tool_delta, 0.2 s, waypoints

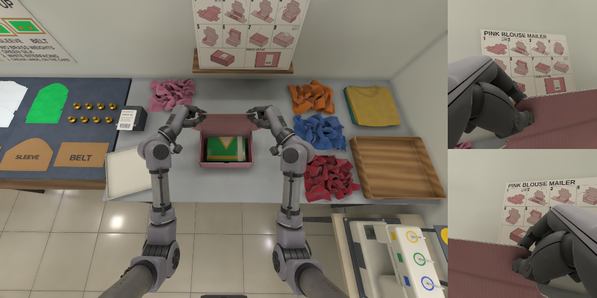R 99 576 357, -70 57 43, 2 -59 81, 0, tips 16 43 124, 21 57 126, 5 45 62, -12 43 55, -28 40 50. L -79 576 360, 71 57 40, -2 59 -81, 0, tips 18 -40 123, 21 -54 127, 5 -45 63, -12 -42 56, -28 -40 52. Base. Head 0 69. Camera 1655, 0 93 36, 100 0 0

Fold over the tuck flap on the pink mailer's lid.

R498485504488501488500t501510497i499488495r500500500l500500500 L496514503512500512500t498491497i499514494m500500500r500499500l500499499 B500500500 E499500
